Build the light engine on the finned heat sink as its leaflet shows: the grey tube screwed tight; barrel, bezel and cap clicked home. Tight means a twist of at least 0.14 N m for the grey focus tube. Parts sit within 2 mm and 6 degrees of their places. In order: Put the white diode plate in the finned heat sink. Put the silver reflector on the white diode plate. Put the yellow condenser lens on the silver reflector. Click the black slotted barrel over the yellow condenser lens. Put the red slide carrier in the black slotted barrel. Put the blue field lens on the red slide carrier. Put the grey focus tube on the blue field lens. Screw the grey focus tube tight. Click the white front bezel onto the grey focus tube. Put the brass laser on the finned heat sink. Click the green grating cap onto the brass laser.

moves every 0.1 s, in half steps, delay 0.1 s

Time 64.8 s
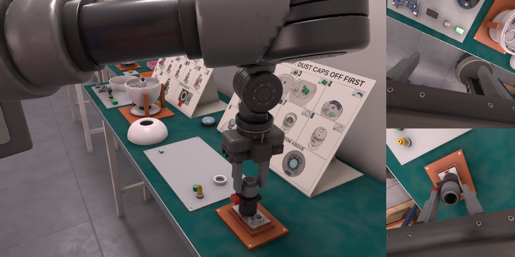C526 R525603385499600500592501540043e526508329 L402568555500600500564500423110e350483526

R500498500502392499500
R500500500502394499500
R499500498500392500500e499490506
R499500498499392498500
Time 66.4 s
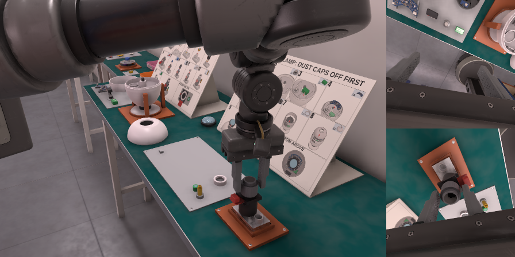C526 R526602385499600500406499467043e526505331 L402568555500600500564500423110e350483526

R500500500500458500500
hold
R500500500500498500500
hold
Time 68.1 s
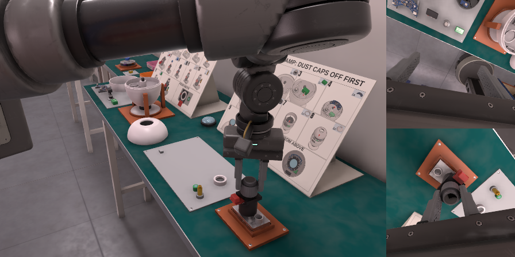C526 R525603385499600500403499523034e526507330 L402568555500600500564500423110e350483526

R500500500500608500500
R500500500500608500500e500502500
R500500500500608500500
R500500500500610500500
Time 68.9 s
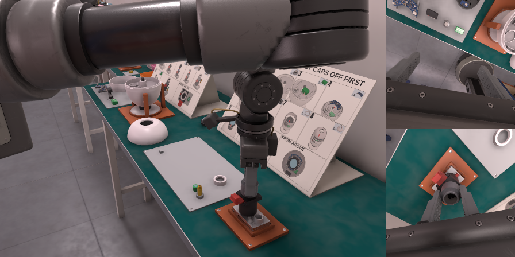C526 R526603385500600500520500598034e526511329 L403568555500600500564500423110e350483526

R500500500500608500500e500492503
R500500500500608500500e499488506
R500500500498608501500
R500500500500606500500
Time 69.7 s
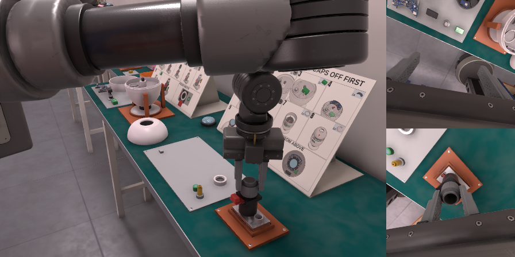C526 R526603385500600500599500484034e527511329 L402568555500600500564500423110e350483526

R500500500500602500500
R500500500500566500500
hold
hold
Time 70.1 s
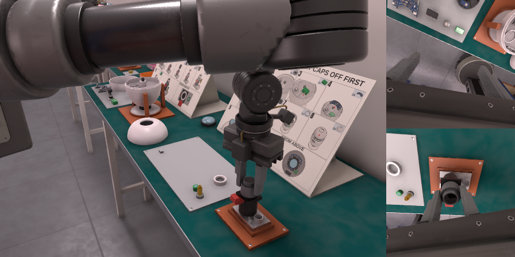C526 R526603385500600500568500427034e527511329 L402568555500600500564500423110e350483526

hold
R500500500500500500510
hold
hold
hold
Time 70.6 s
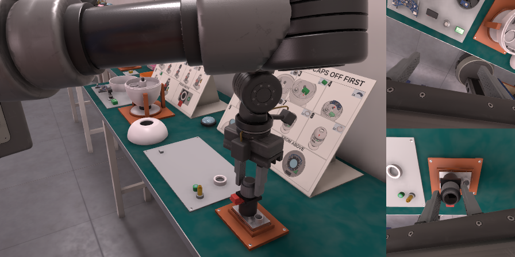C526 R526603385500600500567500426044e527511329 L402568555500600500564500423110e350483526

R500500500500478500500e500492500
R500500500500436500500
R498498501500406500500
R500498500500394500500e498488501
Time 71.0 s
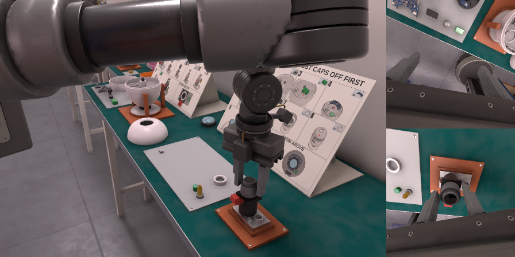C526 R526603385500600500575500434044e526510329 L402568555500600500564500423110e350483526

R500500500500392500500
R499500498500392500500
R499498498500392500500e500492500
R500500500500392500500
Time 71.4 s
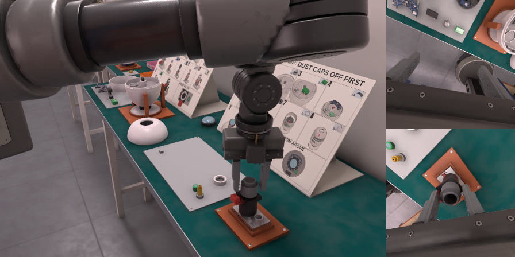C526 R526603385500600500600500502044e526508330 L402568555500600500564500423110e350483526

R500500500500392500500e500488503
R500500500500392500500
R500500500500392500500
R500500500500392500500e498486504
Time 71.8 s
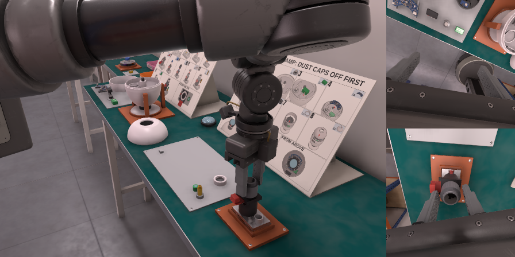C526 R526603385500600500564500577044e526506330 L402568555500600500564500423110e350483526

R500500500500392500500
R500498500500392500500
R500498500501392502500e501504494
R500500500501392502500
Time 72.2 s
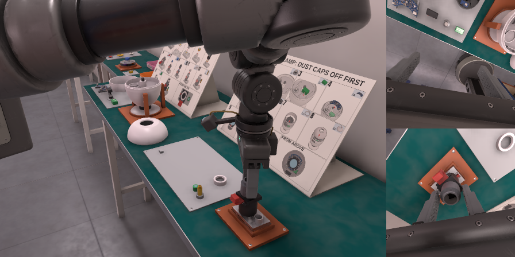C526 R526603385500600500501500600044e526504331 L402568555500600500564500423110e350483526

R499502498502392499500
R499500498502394499500
R500498500500394500500
R500498500500392500500e500502500
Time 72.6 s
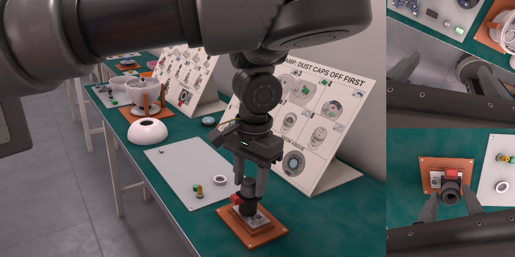C526 R525603385500600500425500566044e526505331 L403568555500600500564500423110e350483526

R500500500500392500500
R500500500500392500500
R500500500500392500500
R500500500500392500500
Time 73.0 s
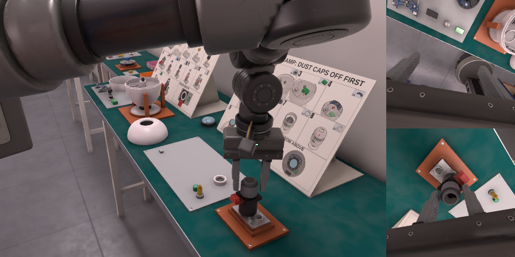C526 R526603385500600500400500496044e526505331 L402568555500600500564500423110e350483526

R500500500500414500500
R500500500500456500500
hold
hold
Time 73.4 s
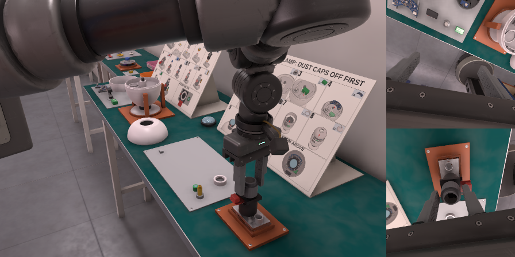C526 R526603385500600500419500442044e526504332 L402568555500600500564500423110e350483526

hold
R500500500500500500460
R500500500500500500460
R500500500500500500460
R500500500500500500466
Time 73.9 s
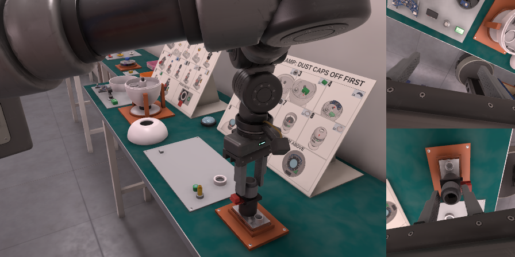C526 R526603385500600500419500441035e526504332 L402568555500600500564500423110e350483526

hold
hold
R500500500500522500500
R500500500500564500500
R500500500500596500500
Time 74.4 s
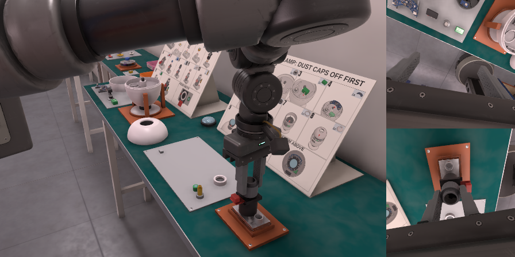C526 R526603385500600500416500446034e526504332 L402568555500600500564500423110e350483526

R500500500500606500500e501504494
R500500500500608500500
R500500500500608500500
R500500500500608500500
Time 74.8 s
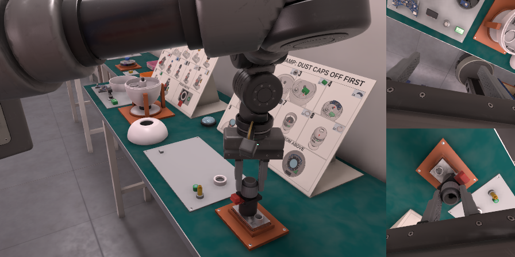C526 R526603385500600500401500514034e526506331 L402568555500600500564500423110e350483526

R500500500500608500500
R500500500502608499500e501506494
R500500500502610499500
R500500500500608500500
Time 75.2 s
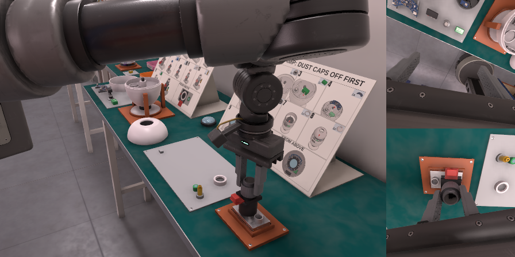C526 R526603385500600500438500578034e526508330 L403568555500600500564500423110e350483526

R500500500500608500500
R500500500500608500500e500506497
R500500500500608500500
R500500500500608500500
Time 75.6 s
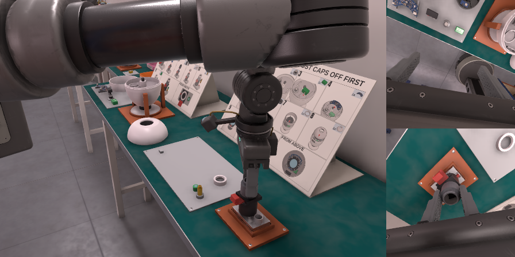C526 R525603385500600500511500599034e526510329 L403568555500600500564500423110e350483526

R500500500500608500500
R500500500500608500500e500504497
R500500500500608500500e500494500
R500500500500606500500e498484504
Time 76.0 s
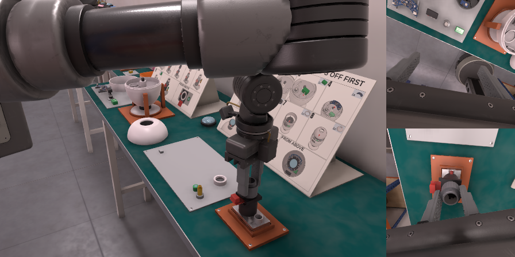C526 R525603385500600500577500564034e527512329 L402568555500600500564500423110e350483526

R500500500500606500500
R500500500500608500500
R500500500500608500500
R500500500500608500500e500504500
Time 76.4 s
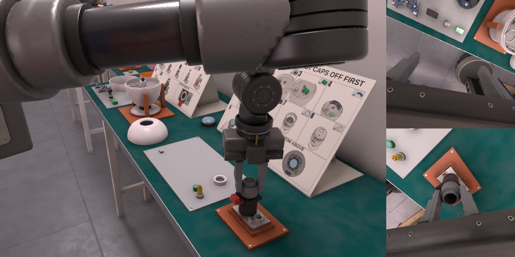C526 R525603385500600500600500494034e526511329 L402568555500600500564500423110e350483526

R500500500500608500500
R500500500500586500500
R500500500500546500500
hold
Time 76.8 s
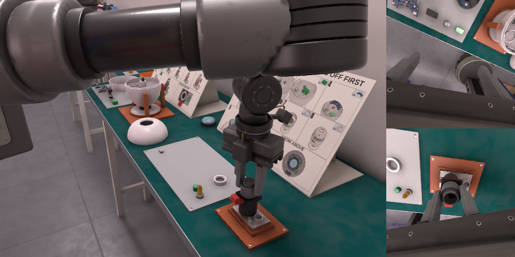C526 R525603385500600500571500430034e526512328 L402568555500600500564500423110e350483526

hold
hold
R500500500500500500510
hold
hold
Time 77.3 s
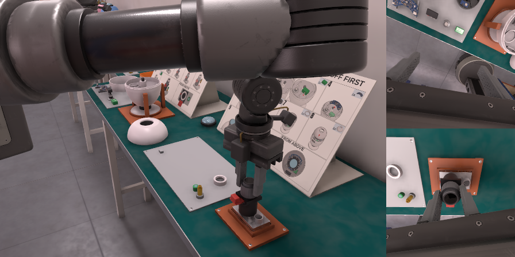C526 R525603385500600500567500426034e527513328 L402568555500600500564500423110e350483526

hold
R500498500500476500500
R500498500500436500500
R500500500500406500500e499488506
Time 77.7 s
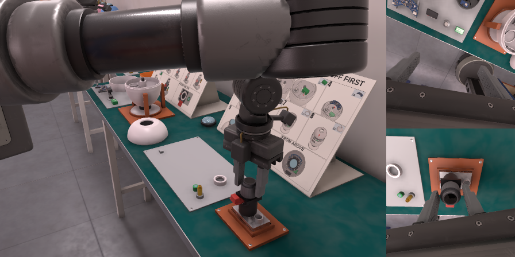C526 R526603385500600500571500430044e527513328 L402568555500600500564500423110e350483526

R500500500500394500500
R500500500500392500500
R499500498500392500500
R499500498500392500500
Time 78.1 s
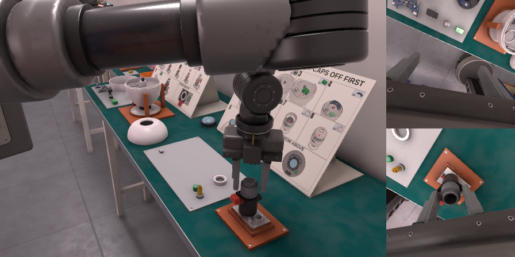C526 R526603385500600500599500483044e526511329 L402568555500600500564500423110e350483526

R500500500500394500500e500486503
R500500500502392499500
R500498500502390499500
R499500498500392500500
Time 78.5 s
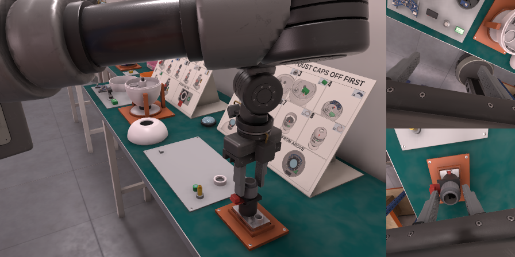C526 R526603385500600500577500564044e526509329 L403568555500600500564500423110e350483526

R500500500500392500500e499488506
R500500500500394500500
R501498502502392499500
R500500500500392500500
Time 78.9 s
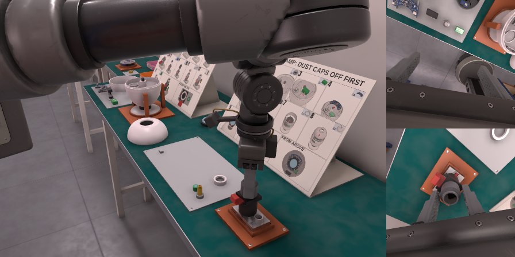C526 R526603385499600500511500599044e526507330 L403568555500600500564500423110e350483526

R500500500500392500500e499486506
R500500500500392500500
R500500500502392499500
R499500498502392499500e499502496
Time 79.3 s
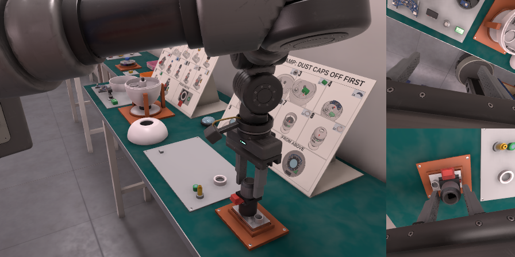C526 R526603385499600500439500579044e526505331 L403568555500600500564500423110e350483526

R499500498500392500500
R500500500500392500500
R500500500500392500500
R500498500500394500500
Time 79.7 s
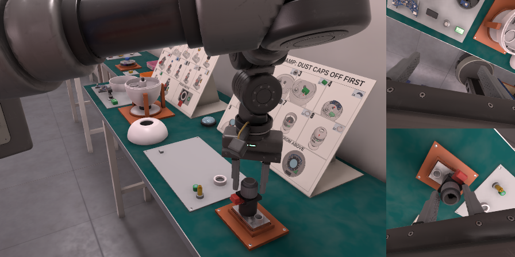C526 R525603385500600500401500514044e526505331 L402568555500600500564500423110e350483526

R500498500500392500500
R500500500500416500500e502512493
R500500500500456500500
hold
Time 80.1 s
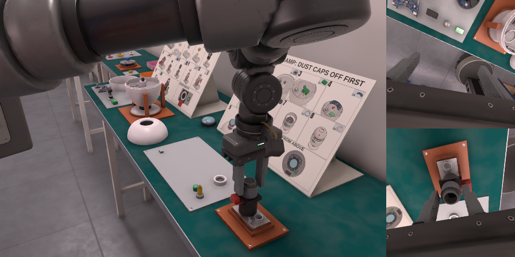C526 R525603385500600500416500446044e526505331 L402568555500600500564500423110e350483526

hold
hold
R500500500500500500460
R499500498500500500460
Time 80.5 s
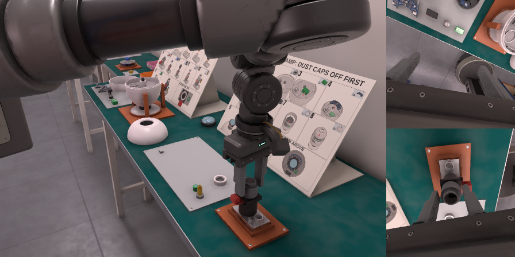C526 R526603385500600500419500441044e526506331 L403568555500600500564500423110e350483526

R499500498500500500460
R500500500500500500463
R500500500500508500500
R500500500500544500500
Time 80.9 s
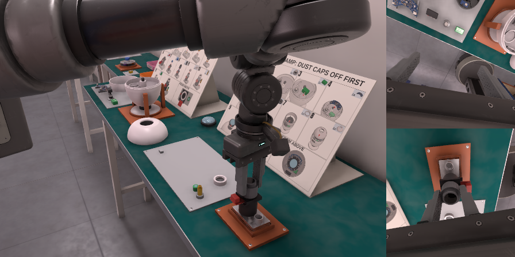C526 R525603385500600500419500441034e526506331 L402568555500600500564500423110e350483526

R500500500500582500500
R500500500500602500500
R500500500500606500500
R500500500500608500500e500504497
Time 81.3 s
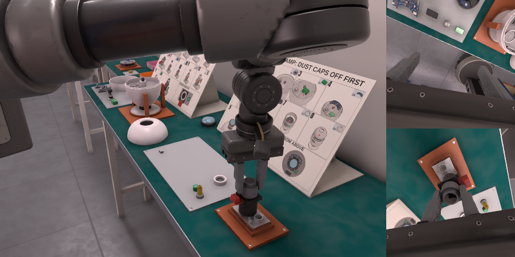C526 R526603385500600500401500485034e526508330 L403568555500600500564500423110e350483526

R500500500500608500500
R500500500500608500500
R500500500500608500500
R500500500500608500500
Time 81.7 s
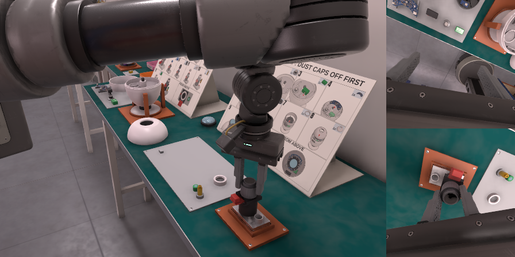C526 R526603385500600500418500558034e526509330 L402568555500600500564500423110e350483526

R500500500500608500500e500504497
R500500500500608500500
R500500500500608500500
R500500500500608500500e500504500
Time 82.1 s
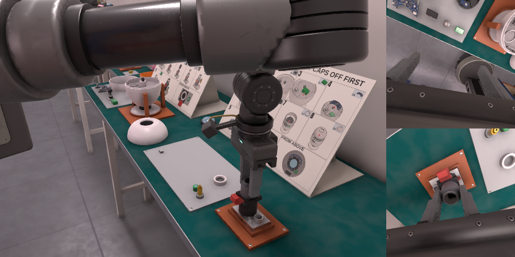C526 R526603385500600500481500598034e526511329 L402568555500600500564500423110e350483526

R500500500500608500500e500490503
R500500500500608500500
R500500500500608500500e500500500
R500500500500608500500
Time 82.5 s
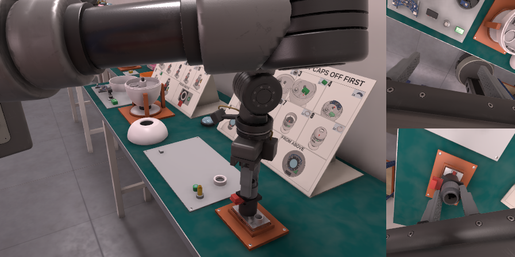C526 R526604385500600500555500584034e527511329 L402568555500600500564500423110e350483526

R500500500500608500500
R500500500500608500500e500502497
R500500500500608500500e500488500
R500500500500608500500
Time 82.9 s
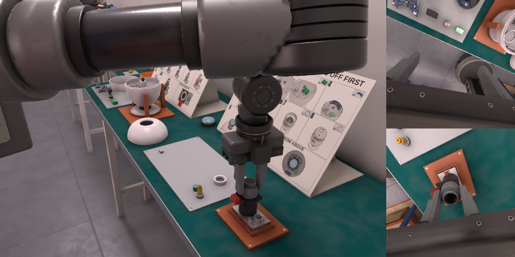C526 R526604385500600500598500522034e527512329 L402568555500600500564500423110e350483526

R500500500500610500500e500498497
R500500500500610500500
R500500500500602500500
R500500500500566500500
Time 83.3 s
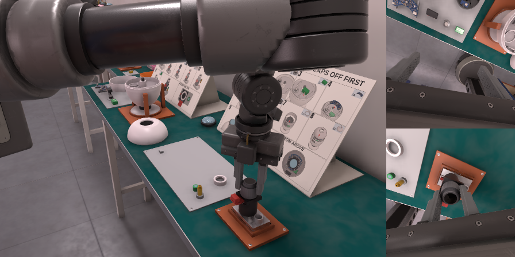C526 R525604385500600500585500448034e527511329 L402568555500600500564500423110e350483526

hold
hold
hold
R500500500500502500512
hold
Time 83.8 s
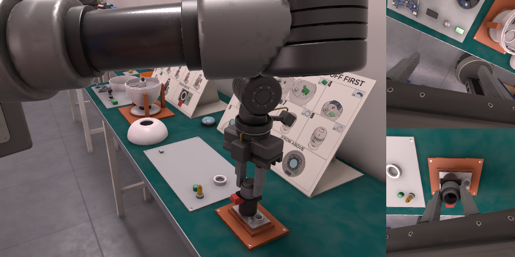C526 R525604385500600500567500426034e527512329 L402568555500600500564500423110e350483526

hold
hold
R500488500e498484501
R498468501e496460501
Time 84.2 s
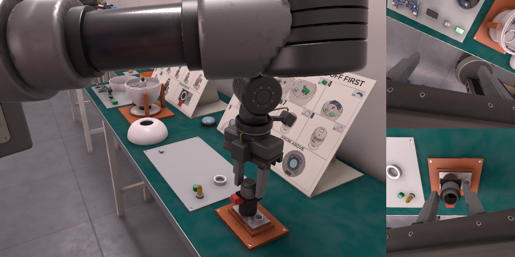C526 R526604385500600500567500426046e527512329 L402568555500600500564500423110e350483526

R494454512500496500500e496456511
R487456531500488500500e497462528
R478476556500476500500
R471508579500462500500
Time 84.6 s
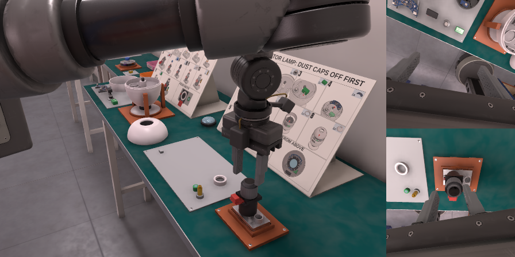C526 R524596387500600500569500428046e526505331 L402568555500600500564500423110e350483526

R467536593500452500500
R465556600500446500500
R466564592500450500500
R472566577500462500500
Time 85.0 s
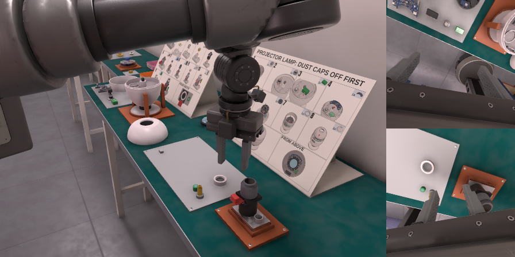C526 R518602405500600500588500453046e526507350 L403568555500600500564500423110e350483526

R480562552502476499500
R490554529
R494538512502496499500
hold
